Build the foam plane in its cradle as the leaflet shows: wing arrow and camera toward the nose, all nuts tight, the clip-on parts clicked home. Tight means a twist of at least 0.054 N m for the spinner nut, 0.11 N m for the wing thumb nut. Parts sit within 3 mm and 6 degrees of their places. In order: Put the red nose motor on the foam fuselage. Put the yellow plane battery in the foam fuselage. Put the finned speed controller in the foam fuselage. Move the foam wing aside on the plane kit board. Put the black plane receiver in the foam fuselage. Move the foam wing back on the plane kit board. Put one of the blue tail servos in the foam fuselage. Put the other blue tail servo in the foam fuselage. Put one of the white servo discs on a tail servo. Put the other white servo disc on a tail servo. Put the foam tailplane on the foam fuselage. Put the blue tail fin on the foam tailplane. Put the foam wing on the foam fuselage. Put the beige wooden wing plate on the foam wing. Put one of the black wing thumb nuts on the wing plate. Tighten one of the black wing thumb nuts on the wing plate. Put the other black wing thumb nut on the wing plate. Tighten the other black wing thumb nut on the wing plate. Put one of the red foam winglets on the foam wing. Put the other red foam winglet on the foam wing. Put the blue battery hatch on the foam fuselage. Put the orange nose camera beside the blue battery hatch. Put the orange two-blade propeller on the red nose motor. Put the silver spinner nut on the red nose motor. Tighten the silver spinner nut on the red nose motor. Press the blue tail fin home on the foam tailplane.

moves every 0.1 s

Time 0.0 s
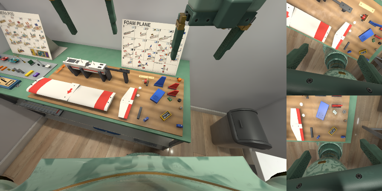C557 R532542309500600500600500501110e600498285 L461535329501600500600499501110e403494286 E499557

L500499499
R500496499 L500496499e499504504
R500488498e500493499 L500488498e500495501
R500480497501500500500e499487498 L500481498e502479494
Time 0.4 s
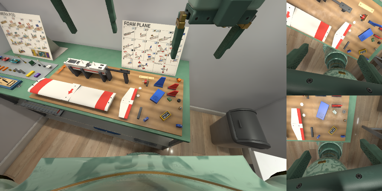C557 R532542310500600500600500501110e600499285 L461535330501600500600499501110e403496288 E499557

R500478498e499483497 L500477498501500500500e504471490
R500481499500500500500e498483497 L500480499e504475492
R500489501e498490499 L500489501500500500500e503485496
Le502494500
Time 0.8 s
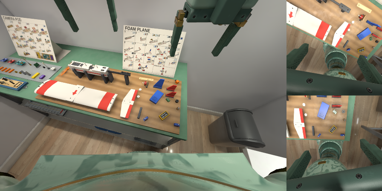C557 R532542312500600500600500501110e599499288 L461535333501600501600499501110e405493288 E499557

R500500502
L500500500500500500500
L500499499
hold
R500499499
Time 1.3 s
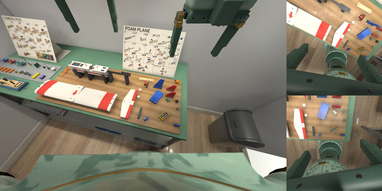C557 R532543313500600500600500501110e599500288 L461535333501600500600499501110e405494288 E499557

R499499498499500501500
hold
R498500497498501502500e501500499
R497500495498501504500e504499496
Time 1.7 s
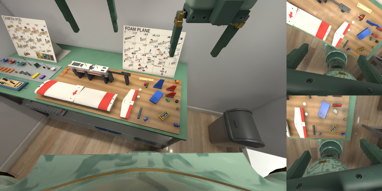C557 R532543312498600499600502501110e599500287 L461535333501600501600499501110e405494288 E499557

R496499494497502506500e505499495
R496499493496502507500e506499494
R494499491495503508500e506499494
R492498490494504510500e507499493
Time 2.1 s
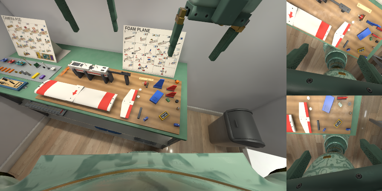C557 R530543310488599493599512497110e602499285 L461535333501600501600499501110e405493288 E499557

R490495489493504512500e509498491
R488494489492505513500e509499491
R487492488491507515500e510500490
R485489489491509516500e512500488
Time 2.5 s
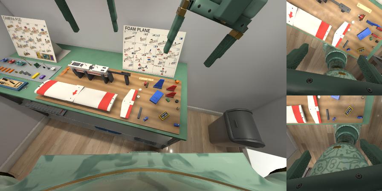C557 R525540305469594484595529487110e606499281 L461535333501600500600499501110e405493288 E499557

R483484490490511518500e513500487
R482480491488513520500e513502487
R481476494486515522500e514503486
R482471498485517523500e514503485
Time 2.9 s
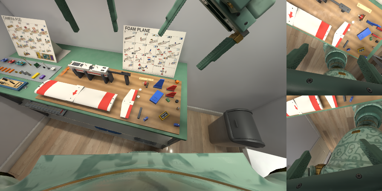C557 R517533302441578478579550464110e611499276 L461535333501600501600499501110e405493288 E499557

R483465503484519525500e514503484
R486461508483522526500e515505483
R491457515481524527500e515505482
R497455522478526528500e515507482
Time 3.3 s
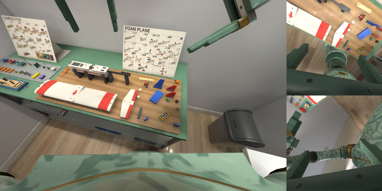C557 R511517305412545486541559430110e617500269 L461535333501600501600499501110e405493288 E499557

R505455530476527528500e515508482
R514456537474529528500e515510482
R524460543473530528500e514511482
R533468547470530529500e514513482
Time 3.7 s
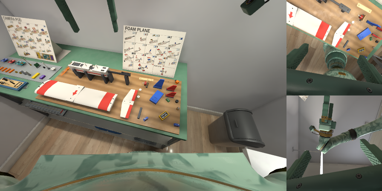C557 R517499321402507516487533407110e622504261 L461535333501600501600499501110e405494288 E499557

R543478551468531529500e513514483
R552490551465531528500e513515482
R558504548463530528500e513516482
R560518542461529528500
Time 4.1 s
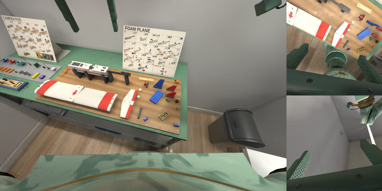C557 R538494342420488559446472421110e628509254 L461535333501600501600499501110e405493288 E499557

R560534535458527527500
R557547527454525528500e509517486
R551557518450525530500
R543561508448525533500
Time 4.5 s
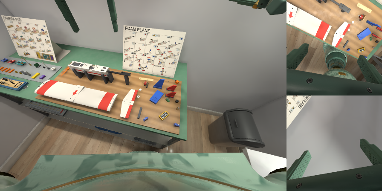C557 R561513353449511585451415482110e631516249 L461535333501600501600499501110e405493288 E499557

R533555500452525533500
R525547494457525530500
R521541489460526527500e500499501
R519538485463527525500e499499503
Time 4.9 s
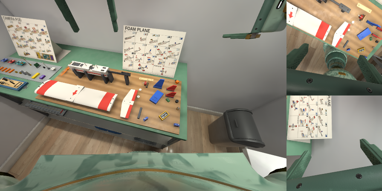C557 R573534351467547582500413550110e632518248 L461535333501600501600499501110e405493288 E499557

R517535481466528523500e500501502
R516532478468528520500e499498502
R514529475469528517500e499498503
R512525473471528515500e499498503
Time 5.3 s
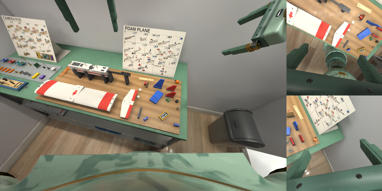C557 R580548342478574564548451573110e632519248 L461535333501600501600499501110e405493288 E499557

R511522472474527512500e499498502
R511518472476526510500e499498502
R511515472477525507500e499497502
R510513473479524505500e499498503
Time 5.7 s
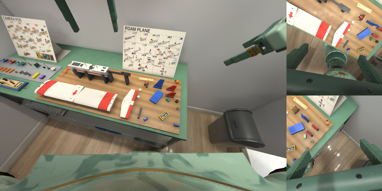C557 R584556330486590541579485560110e632519249 L461535333501600501600499501110e405493288 E499557

R509510475481522503500e499498503
R509508477483520502500e499499503
R508505478485519501500e499499502
R508504480487518500500e499499502
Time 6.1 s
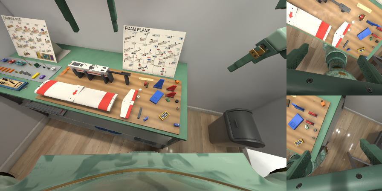C557 R588560320492597521594500535110e632519249 L461535333501600501600499501110e405493288 E499557

R507502482489516499500e499499502
R507502484490514498500e499499503
R506501486491512498500
R505500489493510498500
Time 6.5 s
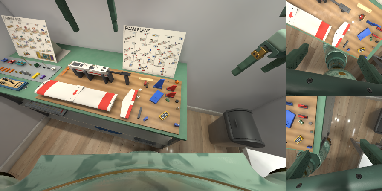C557 R591561313497600508599502514110e632519249 L461535333501600501600499501110e405493288 E499557

R505500490494508498500
R504500492495507498500e500500501
R503500494496505499500e500502502
R502500496498503499500
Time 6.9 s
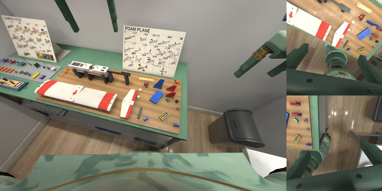C557 R593561310500600501600500504110e632519250 L461535333501600501600499501110e405493288 E499557

R501499497499502500500
hold
hold
hold
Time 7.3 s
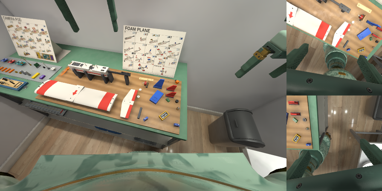C557 R593561309499600500600501502110e632519249 L461535333501600501600499501110e405493288 E499557

L495503497
L488506493
L477510487
L468513483
